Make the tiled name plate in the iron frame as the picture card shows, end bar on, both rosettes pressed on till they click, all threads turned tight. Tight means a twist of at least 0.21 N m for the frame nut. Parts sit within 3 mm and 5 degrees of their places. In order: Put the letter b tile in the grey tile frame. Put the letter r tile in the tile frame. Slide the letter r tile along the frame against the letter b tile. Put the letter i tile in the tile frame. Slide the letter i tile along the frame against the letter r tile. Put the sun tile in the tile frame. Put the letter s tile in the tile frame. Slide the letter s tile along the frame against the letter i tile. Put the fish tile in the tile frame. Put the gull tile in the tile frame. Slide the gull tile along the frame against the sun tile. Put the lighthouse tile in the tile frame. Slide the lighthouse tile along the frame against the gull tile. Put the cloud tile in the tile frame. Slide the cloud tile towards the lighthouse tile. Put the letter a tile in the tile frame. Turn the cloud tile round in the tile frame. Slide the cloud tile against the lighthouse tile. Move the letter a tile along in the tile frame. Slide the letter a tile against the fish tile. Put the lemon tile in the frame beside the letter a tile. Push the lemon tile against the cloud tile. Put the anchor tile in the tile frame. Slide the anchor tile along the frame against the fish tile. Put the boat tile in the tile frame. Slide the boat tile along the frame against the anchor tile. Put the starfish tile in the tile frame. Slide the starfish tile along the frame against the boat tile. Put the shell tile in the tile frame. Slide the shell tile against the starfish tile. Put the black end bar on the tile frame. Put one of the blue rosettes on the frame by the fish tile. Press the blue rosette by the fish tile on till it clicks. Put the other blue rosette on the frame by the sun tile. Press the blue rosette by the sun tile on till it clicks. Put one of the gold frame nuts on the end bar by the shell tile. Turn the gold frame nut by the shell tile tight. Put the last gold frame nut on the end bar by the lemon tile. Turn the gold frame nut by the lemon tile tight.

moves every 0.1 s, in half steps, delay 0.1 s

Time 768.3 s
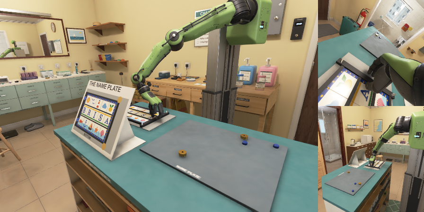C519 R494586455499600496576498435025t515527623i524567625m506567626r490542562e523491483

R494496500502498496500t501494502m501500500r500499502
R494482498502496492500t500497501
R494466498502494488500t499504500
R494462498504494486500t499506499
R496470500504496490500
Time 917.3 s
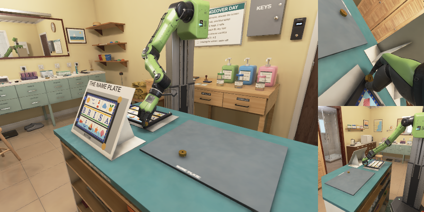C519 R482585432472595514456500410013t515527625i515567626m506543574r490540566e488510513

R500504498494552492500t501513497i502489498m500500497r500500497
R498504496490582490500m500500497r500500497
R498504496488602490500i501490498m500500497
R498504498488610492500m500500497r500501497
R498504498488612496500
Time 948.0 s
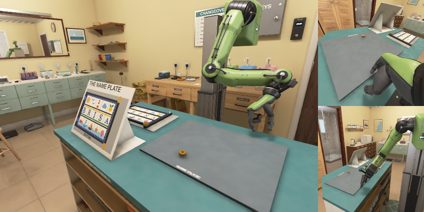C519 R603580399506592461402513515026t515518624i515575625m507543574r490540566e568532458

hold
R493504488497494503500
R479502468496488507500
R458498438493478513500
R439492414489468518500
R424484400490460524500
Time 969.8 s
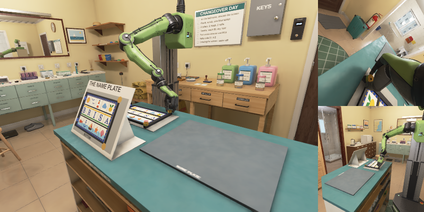C519 R514584473486597478584500446011t515529624i515567625m506544574r490541565e451489520

R507504497500530500500m500500497r500500497
R507504497500558500500t500512497m500500497r500500497
R505502495501586496500t501512497m500500497
R501502494503606495500t503512497m500500497r500501497
R499502494504614491500
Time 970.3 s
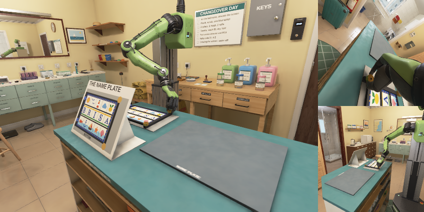C519 R515584473480597488551500414010t514530624i516566625m506544569r490541561e453499527

R497502495504616484500t503510497i500491497m500500497r500501497
R495502497498616481500t503511497i501489497m500500497
R494502499495614485500i501488497m500500497r500501498
R496502499499614496500t502509498i501490498m500500497r500501498
R498504500504608507500t501505499i500495499m500501498
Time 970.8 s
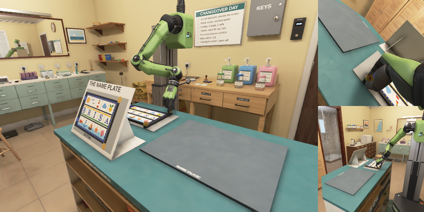C519 R514584473491599505453500412010t516530624i516566625m507544564r490542557e467521533

R502504500504590509500t500505499i500497499m500501500r500500501
R501502502501564506500i500495498m500500501
R500502502499534504500t500506498i501492498r500500501
R499502504500512502500t501507498i501490498r500500499
Rt501509498i502489498m500500499
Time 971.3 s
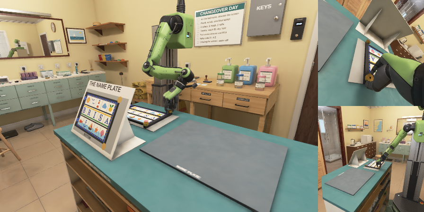C519 R514584473492599512411498454011t516530624i515566625m507544564r490543557e486531529

Rt500508498i501492498
Rt499509497i501490497r500501499
Rt500511497i501489497
Rt500508498i501491498
Rt500503500i500497500r500499500
Rt500499500i500501500
Rt500498500i500502500
R502504500t500497500i501503500
Rt500496500i500504500
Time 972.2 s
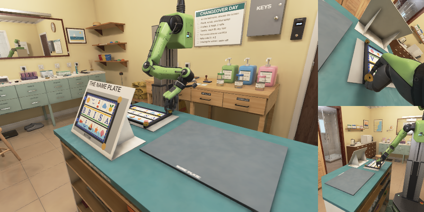C519 R514584473492599511411498454013t517528624i516568625m507545563r490542556e486531529

Rt500494500i500504500m500499505r500499505
Rt499495500i499502500m500500506r500499506
Rm500500507r500500507
Rm500500506r500499505
R504504499500496500500m500499505r500499504
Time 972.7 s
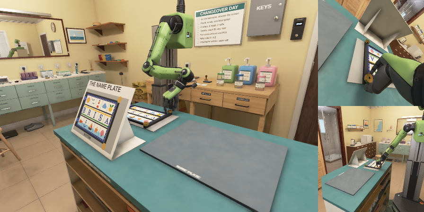C519 R514584473492599511411498454021t516522624i515572625m507544569r490541561e486531529

R502506499502478499500m500500502
R503508497503456497500m500500502
R502506500497426493500
R503504503494402492500
R505504505498390500500r500500501
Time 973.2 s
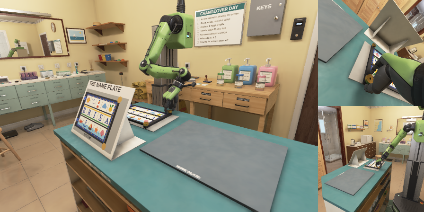C519 R514584472491599509429500430021t516522624i515572625m507543574r490540565e478528531

R509506506504386511500
R511508505502384517500
R511508507500382518500
R508508508497384514500
R504508509496386507500
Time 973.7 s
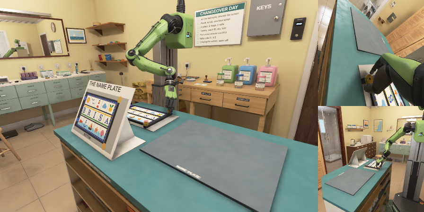C519 R514584472479598495522500402021t516522624i515572625m507543574r490540566e458510531

R500508508499400504500
R499506504500420502500
R502504499500454500500
hold
hold
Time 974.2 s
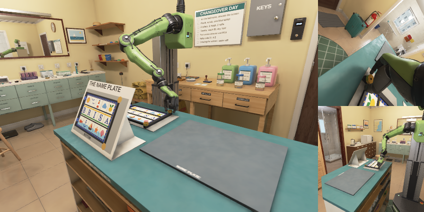C519 R515584473485596478584500445021t516522624i515572625m507543574r490540566e451491521

R502506499
R502506499500500500500t500504500i500496500
Rt499512500i500488500
Rt499512500i500488500
Rt500504499i501496499r500500499
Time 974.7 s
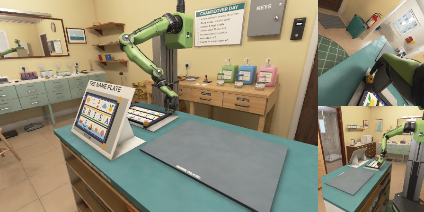C519 R515584473486596478584500446015t515526625i515568626m507543574r490540566e451490521

Rt501508497i502494497m500500497r500500497
Rt501513496i502489496
R503506497500504500500t501512497m500500497r500500497
R505506495500528500500t501512497i501488497m500500497r500500497
R505504495500558498500m500500497
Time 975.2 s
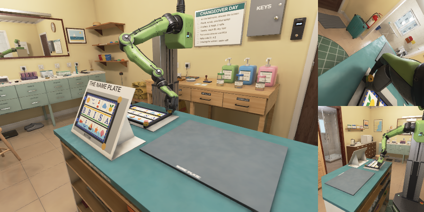C519 R515584473485596478584500445011t515528624i516565625m507544571r490540563e451490521

R503504495501588496500m500500497r500500497
R502504492503606495500t501510497i501491497m500500497r500501497
R498504491505616489500t500505499i500494499m500500497
R496502493504616484500t500504499i500496499m500500497r500501498
R491504496500614484500m500501498r500501499
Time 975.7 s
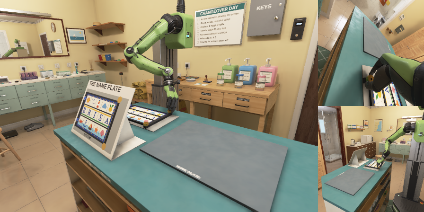C519 R515584473480598495522500402010t516529624i516565625m507544567r490541559e458511532

R490504500497616485500
R492504500499614496500t499504499m500500501r500500501
R494506501503608507500t499505499i501493499m500500501
R498506501504588509500t498507498i501492498m500500499r500500499
R499504504502564509500t498508498i501491498r500501498
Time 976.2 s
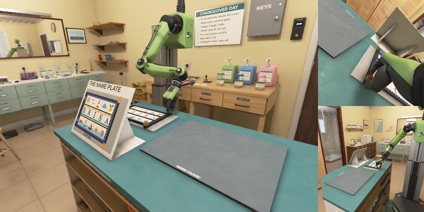C519 R515584472492599509429501429011t517529624i516565625m507544566r490542558e478528531

R499504506501534506500t499509498i501489497m500501498
R499504506500512502500t499510497i501488496
Ri501487496
Rm500500499r500500499
hold
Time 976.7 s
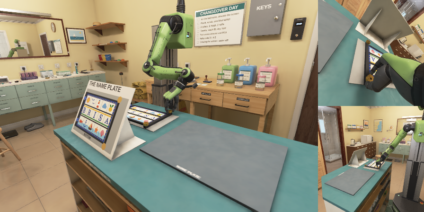C519 R515584472492599511411498454011t517530624i516565625m507545563r490543556e486531528

hold
Rt499505499i500494499
Rt501500500i501500500m500500501r500500501
Rt500498500i500501500
Rt499497500i500502500
Rt499496500i500503500
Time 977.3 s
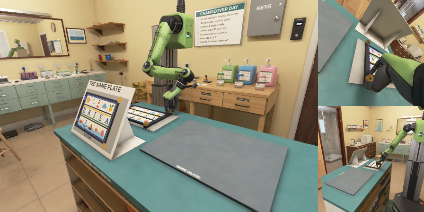C519 R514584472492599511411498454013t518528624i516567626m507545563r490543556e486531529

Rt499495500i500504500m500499502r500499502
Rt498496500i499504500m500499505r500499505
Rm500498507r500498506
Rm499499507r500498506
Rm499500505r500499504
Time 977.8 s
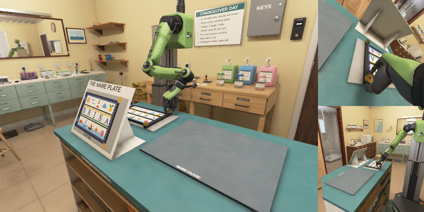C519 R514584473492599512411498453020t516522624i515572626m507544568r490541561e486531529

R502504500500490500500t500499500m500501503r500500503
R502506500500468498500
R502506500499440494500m500500501
R503506503496412491500
R505504503497394495500
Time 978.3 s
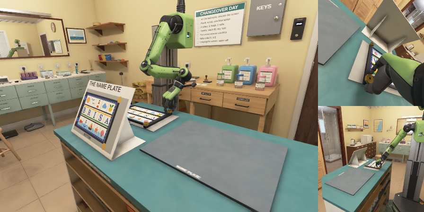C519 R514584472491599510424500436022t515522624i515573626m507544573r490541566e480529531

R507504506501388506500
R511506505503386515500
R511508505500384518500
R509508506498384516500
R504508509495384511500
